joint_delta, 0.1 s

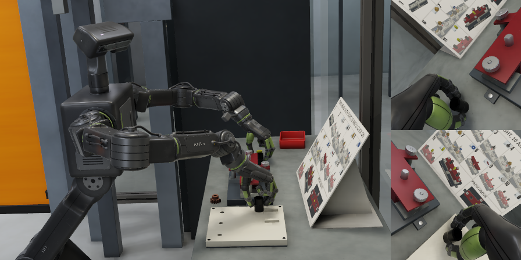R joints 103 58 -111 110 69 -47 41, 514 -220 49, 1 0 -100, 94 35 0, 29, tips 15 25 124, 24 70 125, 7 69 126, -10 40 66, -21 39 60. L joints 70 58 -72 108 61 -62 32, 521 224 29, 0 0 -100, -94 34 0, 29, tips 15 -25 124, 23 -69 125, 6 -69 125, -10 -40 66, -21 -39 59. Torso joints 391. Base. Camera 525 -1689 703, -12 95 -28, 99 10 -7

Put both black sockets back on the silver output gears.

R500500500500500500500491t500505500i500495500m500494500r500500499l500500500 L500500500500500500500491t500495500i500504500m500505500r501500500l500501500 B500500500
